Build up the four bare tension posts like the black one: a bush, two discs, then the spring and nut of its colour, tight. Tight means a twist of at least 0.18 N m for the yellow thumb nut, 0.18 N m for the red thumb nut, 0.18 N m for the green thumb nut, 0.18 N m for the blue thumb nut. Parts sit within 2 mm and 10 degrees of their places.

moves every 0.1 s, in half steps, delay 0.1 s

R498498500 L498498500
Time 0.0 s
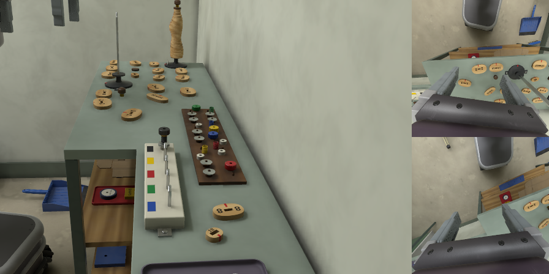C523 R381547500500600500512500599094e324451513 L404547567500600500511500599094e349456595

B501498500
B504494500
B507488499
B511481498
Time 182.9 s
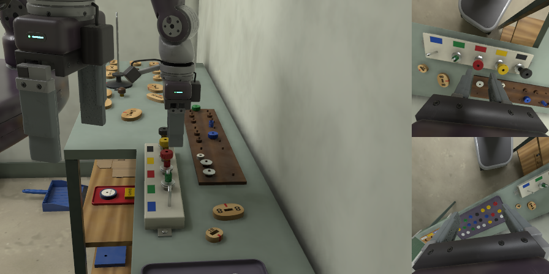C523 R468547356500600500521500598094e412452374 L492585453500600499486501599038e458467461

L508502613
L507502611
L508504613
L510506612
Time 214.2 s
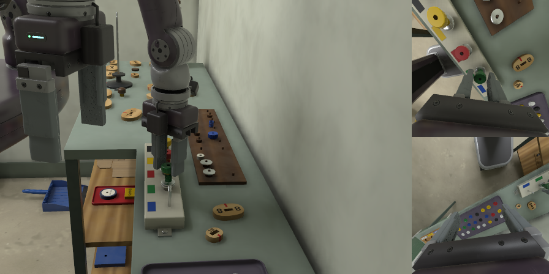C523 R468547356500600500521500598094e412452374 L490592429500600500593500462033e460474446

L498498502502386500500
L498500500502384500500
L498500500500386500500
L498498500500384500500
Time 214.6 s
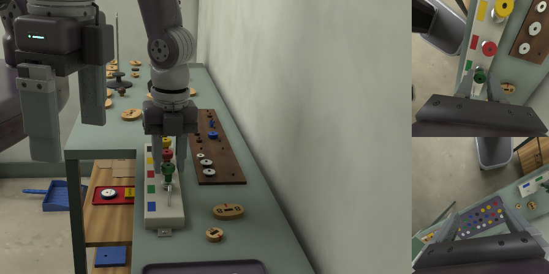C523 R468547356500600500521500598094e412452374 L490592429500600500590500543033e460474446

L498498500500386500500
L498498500500386500500
L498498502500386500500
L498498502500386500500
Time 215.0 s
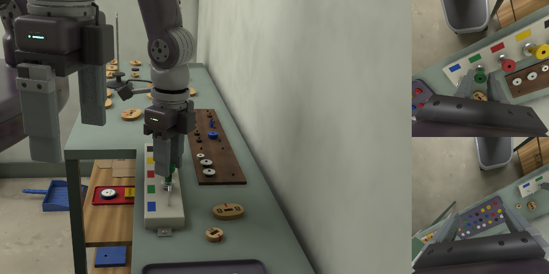C523 R468547356500600500521500598094e412452374 L490592429500600500529500596033e460474446

L498500500502384500500
L498500500502386500500
L498498500500386498500
L498498500500386498500
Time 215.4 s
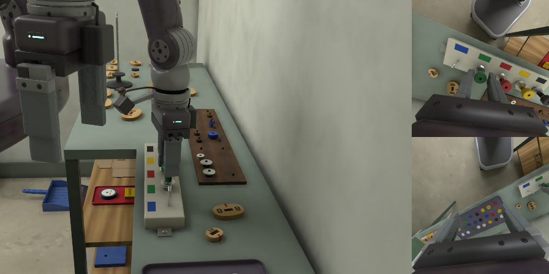C523 R468547356500600500521500598094e412452374 L490592429500600500449499586033e460474446

L498498500500384500500
L498498500500386500500
L498498502500386500500
L498498502500384500500
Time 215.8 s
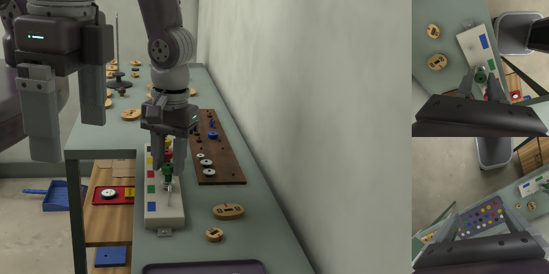C523 R468547356500600500521500598094e412452374 L490592429500600500402500520033e460474446

L498498500502384500500
L498500500502386498500
L498500500502400498467
L498498500500474500500
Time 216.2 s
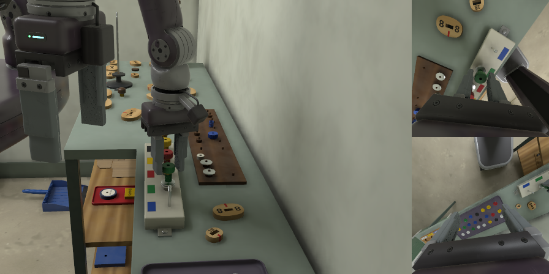C523 R468547356500600500521500598094e412452374 L490592429500600500419500441033e460474446

L498498500500556500500
L500498502498600500500
L500498502498606500500
L500498502500606500500
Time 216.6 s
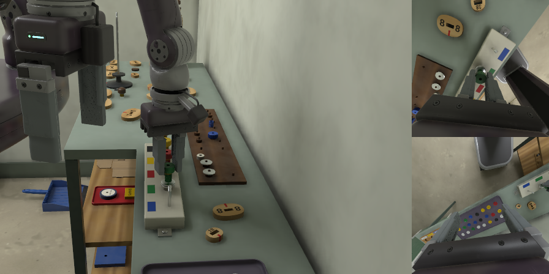C523 R468547356500600500521500598094e412452374 L489592429500600500406500465024e460474446

L500498502500602500500
L500498502500578500500
L500498502500554500500
L500498502500538500500
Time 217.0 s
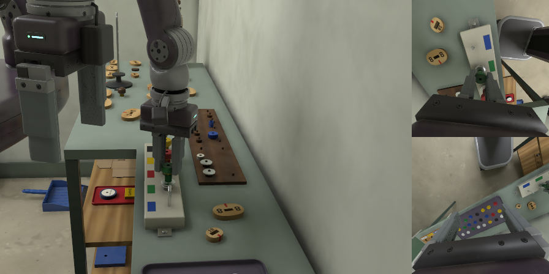C523 R468547356500600500521500598094e412452374 L489592429500600500407500537024e460474446

L500498502500536500500
L500498502500536500500
L500498502500540500500
L500498502500562500500
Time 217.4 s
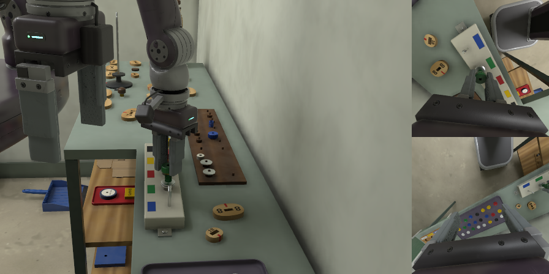C523 R468547356500600500521500598094e412452374 L489592429500600500420500560024e460474446

L500498502500590500500
L500498502498604500500
L500498502498602502500
L500498502500578500500
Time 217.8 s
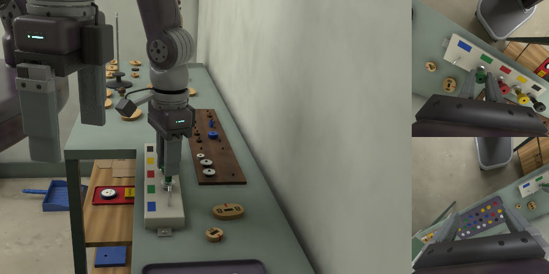C523 R468547356500600500521500598094e412452374 L489592429500600500472500596024e461474446

L500498502500552500500
L500498502500540500500
L500498502500536500500
L500498502500534500500
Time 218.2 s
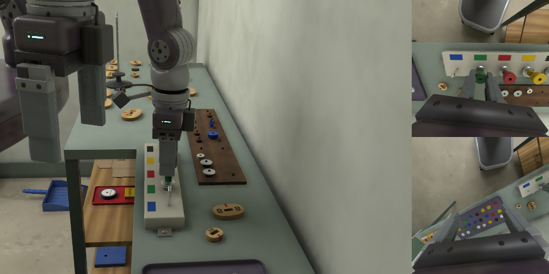C523 R468547356500600500521500598094e412452374 L489592429500600500510500599024e461474446

L500498502500538500500
L500498502500564500500
L500498502498590500500
L500498502498604500500
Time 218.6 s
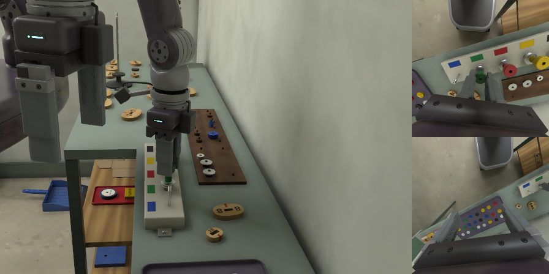C523 R468547356500600500521500598094e412452374 L489592429500600500547500588024e460474446

L500498502498604500500
L500498502500588500500
L500498502500566500500
L500498502498556500500
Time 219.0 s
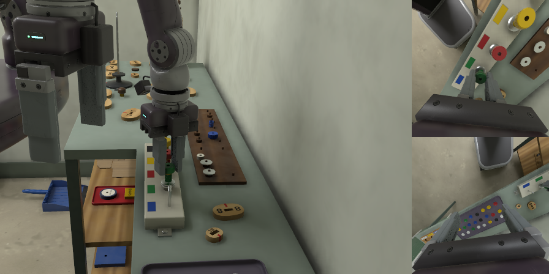C523 R468547356500600500521500598094e412452374 L489592429500600500592500539024e460474446

L500498502498554500500
L500498502500554500500
L500498502500554500500
L500498502500554500500
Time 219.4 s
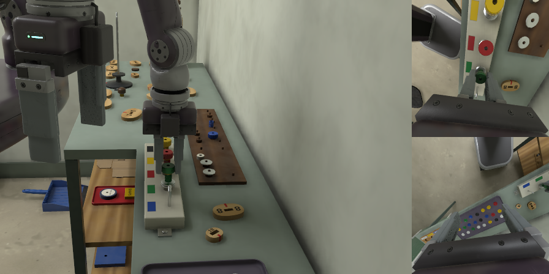C523 R468547356500600500521500598094e412452374 L489592429500600500600500501024e460474446

L500498502500554500500
L500498502500554500500
L500498502500554500500
L500498502500554500500
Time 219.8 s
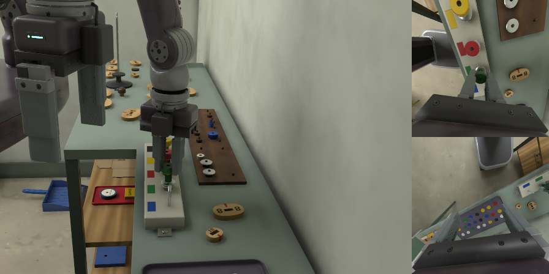C523 R468547356500600500521500598094e412452374 L489592429500600500594500467024e460474446

L500498502500554500500
L500498502500554500500
L498498500500488500500
hold
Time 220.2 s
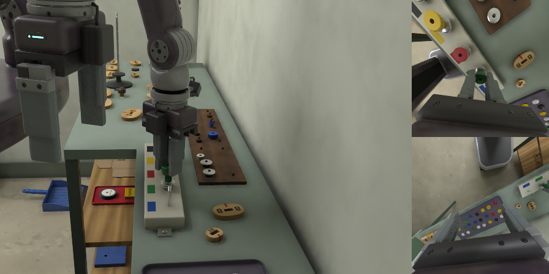C523 R468547356500600500521500598094e412452374 L490592430500600500575500433025e460474446

hold
hold
hold
L498498500500514500500
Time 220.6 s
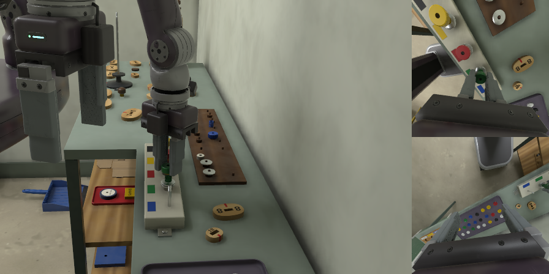C523 R468547356500600500521500598094e412452374 L490592430500600500584500446024e460474446

L498498500500526500500
L498498500500522500500
hold
L498498502500504500500
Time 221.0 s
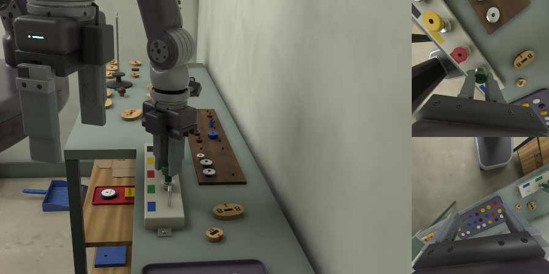C523 R468547356500600500521500598094e412452374 L489592429500600500578500437025e460474446

hold
hold
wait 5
L498498502500516500500
L498498502500528500500
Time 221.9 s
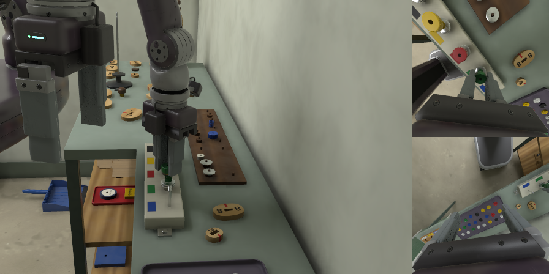C523 R468547356500600500521500598094e412452374 L490592429500600500577500436025e460474446

L498498502500522500500
L498498502500510500500
hold
hold
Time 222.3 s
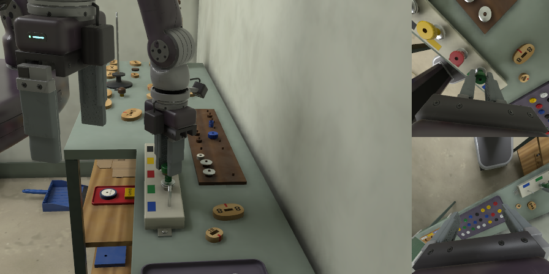C523 R468547356500600500521500598094e411452374 L490592430500600500568500427024e460474446

L496498501500516500500
L496498501500528500500
L497498503500522500500
hold
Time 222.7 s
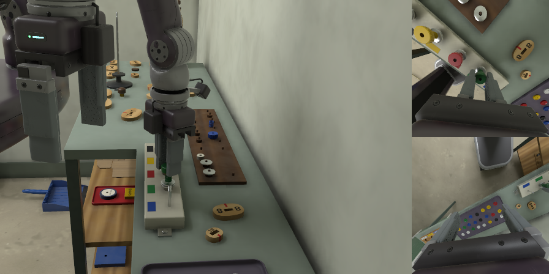C523 R468547356500600500521500598094e411452374 L490592430500600500561500420025e460474446

hold
L498498502500516500500
L498498502500528500500
L497498503500522500500
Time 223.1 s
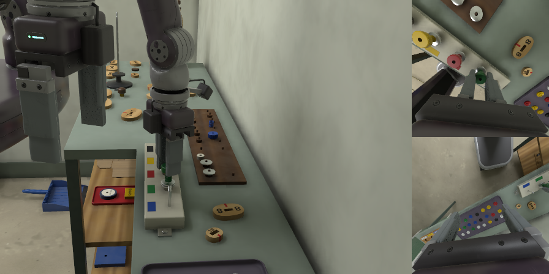C523 R468547356500600500521500598094e411452374 L490592430501600500552500415024e460474446

hold
hold
hold
L498498502500500500500
hold
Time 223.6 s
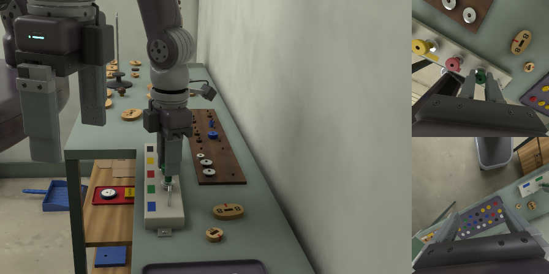C523 R468547356500600500521500598094e411452374 L490592430501600500547499412024e460474446

hold
hold
L498498502500500500512
hold
L498498500
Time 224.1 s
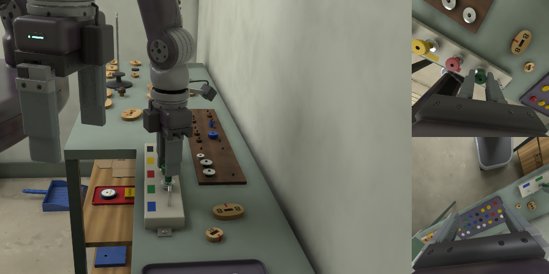C523 R468547356500600500521500598094e411452374 L490592430501600500547499412036e460474446

hold
hold
hold
hold
L498490502
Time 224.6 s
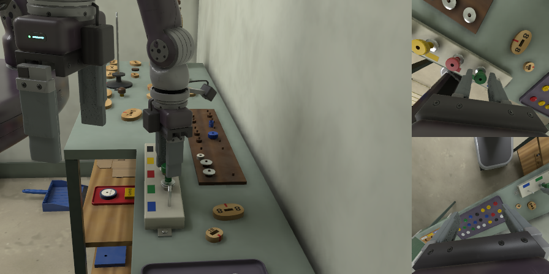C523 R468547356500600500521500598094e412452374 L490592430501600500547499412036e460474446

L498478502500494500500
L499462506500462502500
L501456514500426502489
L511468534502406500500
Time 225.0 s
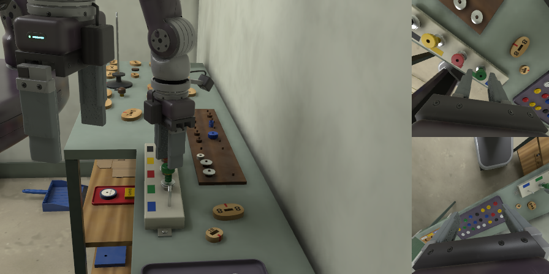C523 R468547356500600500521500598094e412452374 L490586431500600500569500427025e457469449

L518488555502402500500
L522502567502400500500
L522508567502402500500
L522512567502402500500
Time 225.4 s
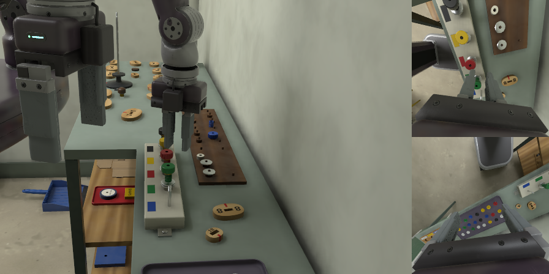C523 R468547356500600500521500598094e412452374 L494585443500600500600500490025e459469456

L522514567502402500500
L522516567502400500500
L522518565502402500500
L522520565502402500500
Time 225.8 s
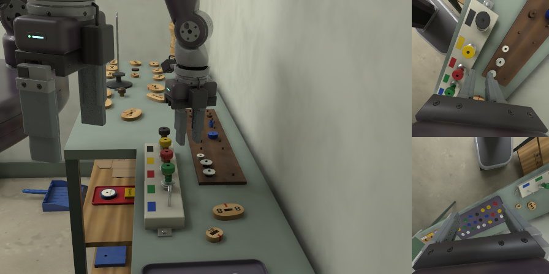C523 R468547356500600500521500598094e412452374 L499588457499600500582501558025e464471463

L522522565502400500500
L520524557502402498500
L517526552502400498500
L513524542502402500500
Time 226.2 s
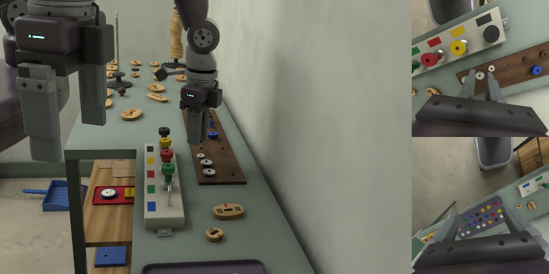C523 R468547356500600500521500598094e412452374 L504593469500600500522500597025e469476470

L509524533502402500500
L507524521502402500500
L502522512502408500500
L499516506502440500500
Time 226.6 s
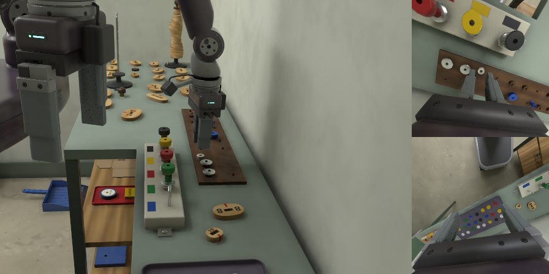C523 R468547357500600500521500598094e411452374 L505599474499600500455500589025e473480473

L498510502
hold
hold
L498500500500500498500
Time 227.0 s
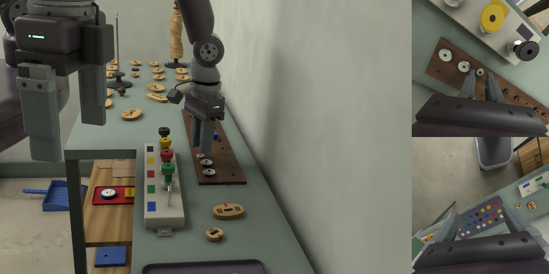C523 R468547356500600500521500598094e411452374 L505600475499600500446499584025e474481473

hold
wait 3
L500498498
L499498496
hold
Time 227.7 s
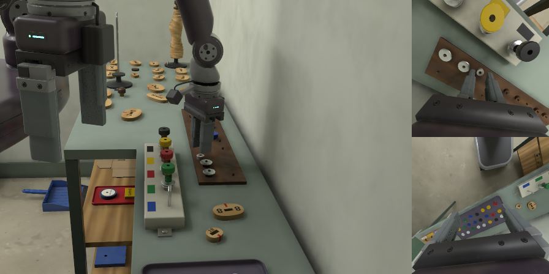C523 R468547357500600500521500598094e411452374 L505600474500600500446500584025e474481473

hold
hold
L498512500
L498526498
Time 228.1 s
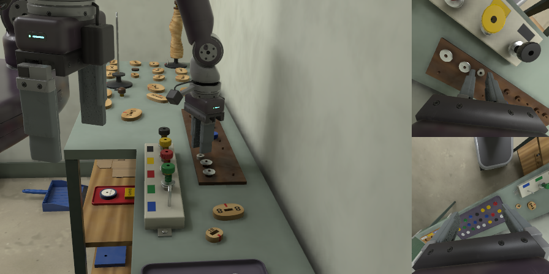C523 R468547356500600500521500598094e411452374 L505601474500600500446500584025e474482473

L498528498
L498518498
hold
L498500500
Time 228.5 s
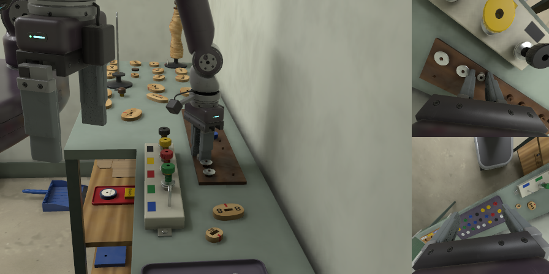C523 R468547356500600500521500598094e411452374 L505606474500600500446500584025e476485473

L498498500
L498498500500500500488
hold
hold
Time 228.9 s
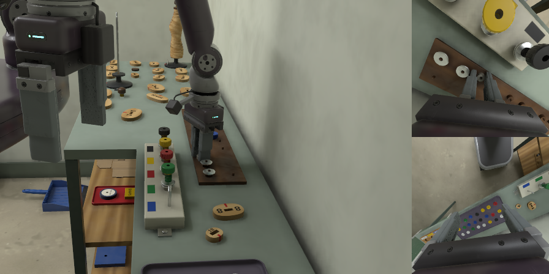C523 R468547356500600500521500598094e411452374 L505606474500600500446500584017e476485473

hold
hold
L498500500500500500495
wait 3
L498476498
L496454491
L489444459500508500500
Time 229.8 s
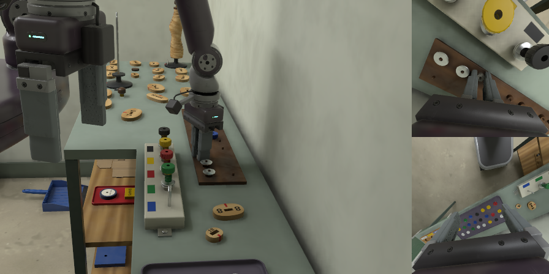C523 R468547357500600500521500598094e411452374 L505605474500600500446500584017e476484473

L480448425500516500500
L477454403500520500500
L474462397500520500500
L474466395498520502500
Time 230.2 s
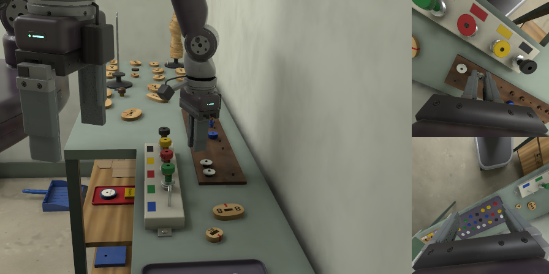C523 R468547356499600500521500598094e412452374 L502593458500600501456499590017e467474461

L474470395498520502500
L471474394498520500500
L471476394498520500500
L474480395498520500500
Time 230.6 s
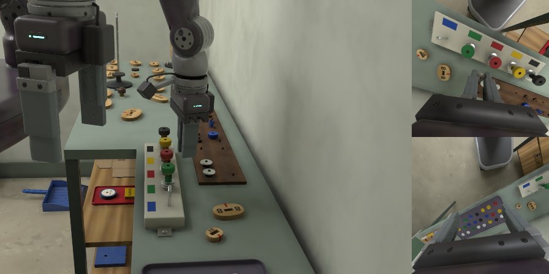C523 R468547356499600500521500598094e412452374 L496587436500600502469499595017e460472449

L475488401496520501500
L479500419496520501500
L483512440498518500500
L491520465498512500500
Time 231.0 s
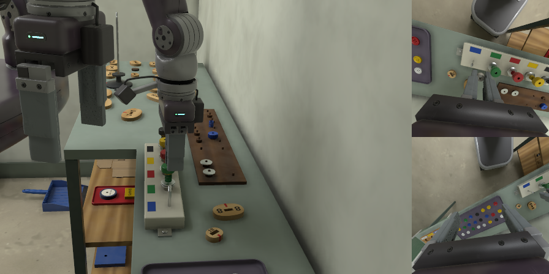C523 R468547356500600500521500598094e412452374 L492586417500600501483499598017e458473440

L495520487
L500512500
L498504502
hold
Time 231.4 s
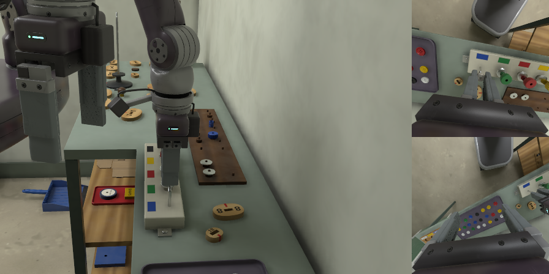C523 R468547356500600500521500598094e412452374 L491589414500600500486500599017e459475438

hold
hold
hold
hold
L498504500
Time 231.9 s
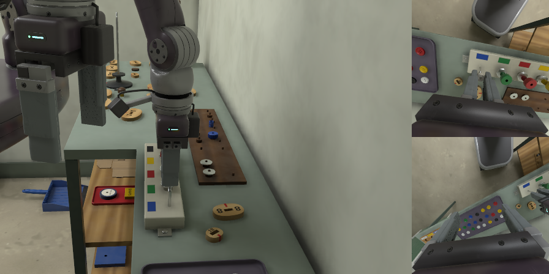C523 R468547356500600500521500598094e412452374 L491589414500600500486500599017e459475438

L498510500
L498514500
L498516500
L498516502
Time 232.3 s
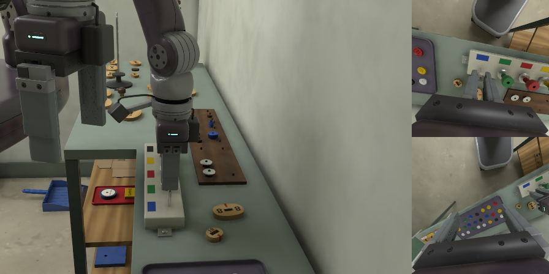C523 R468547356500600500521500598094e412452374 L491592414500600500486500599017e460477437

L498514502
hold
hold
hold
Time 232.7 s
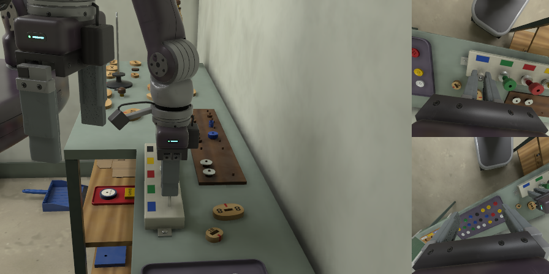C523 R468547356500600500521500598094e411452374 L491594414500600500486500599017e461478437

hold
L500520500
L498538500
L498536502
L498522502500500500510
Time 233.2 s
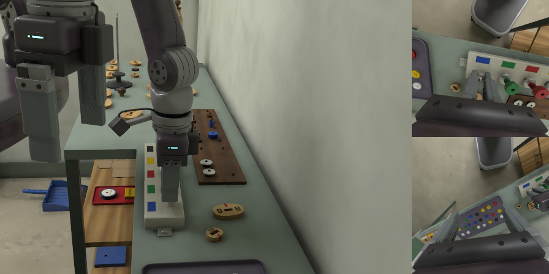C523 R468547356500600500521500598094e412452374 L491599414499600500486500599017e463483435

L498510500
L498502500
hold
hold
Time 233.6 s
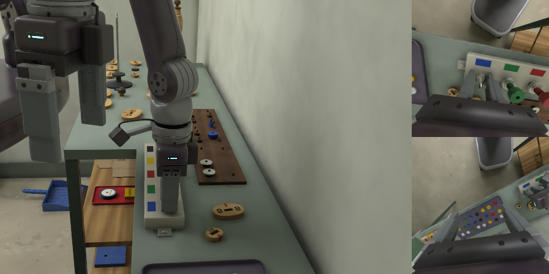C523 R468547356500600500521500598094e411452374 L491601414499600500486500599027e464484435

hold
hold
hold
L498498502
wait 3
L498478502
L498454502
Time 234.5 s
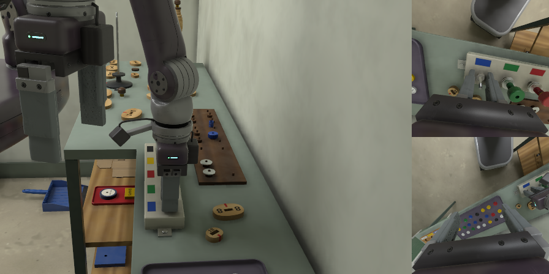C523 R468547356500600500521500598094e411452374 L491600414499600500486500599027e463483435

L499426504
L501408512500500500508
L511410534
L521430559
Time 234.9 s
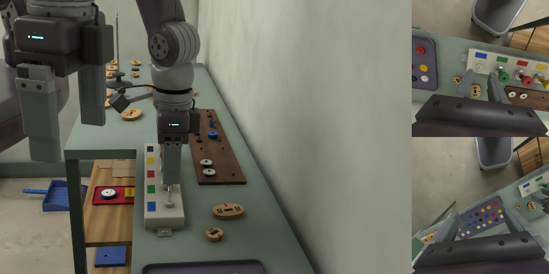C523 R468547356500600500521500598094e412452374 L492583417500600500486500599035e457471442

L528462584
L533494597
L533520599
L531534596
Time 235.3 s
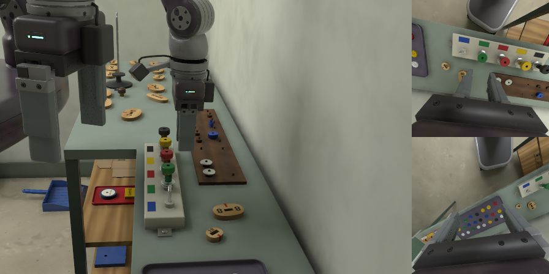C523 R468547356500600500521500598094e412452374 L499580435500600499486501599035e459469453

L531544596
L530548592
L528552586
L525552579
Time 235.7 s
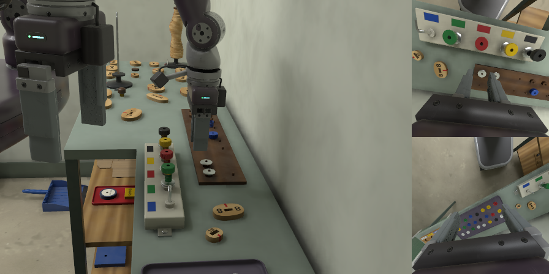C523 R468547356500600500521500598094e412452374 L505590454499600500486500599035e468475461

L518548564
L512540547
L508532527
L502522512
